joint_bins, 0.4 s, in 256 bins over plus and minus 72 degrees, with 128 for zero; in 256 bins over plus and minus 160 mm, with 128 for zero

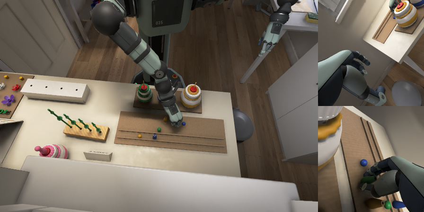R joints 118 11 36 102 26 17 -21, 550 -64 770, 1 0 -100, 96 29 1, 12, tips 13 26 104, 20 50 105, 5 51 105, -9 34 52. L joints 145 89 71 121 83 -17 -82, 391 352 961, 0 0 -100, -86 50 0, 38, tips 13 -5 95, 13 -74 96, 5 -37 62, -8 -34 55. Torso joints 618. Base. Camera 817 -226 1478, -45 14 -88, 25 97 2

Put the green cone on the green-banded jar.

129 128 128 128 128 128 128 0 128 129 128 128 128 128 128 128 128 128 128 126 128 128 128 128 128 128 128 122 128 128 128 128 128 128 128 128 128 128 128 128 128 128 128 128
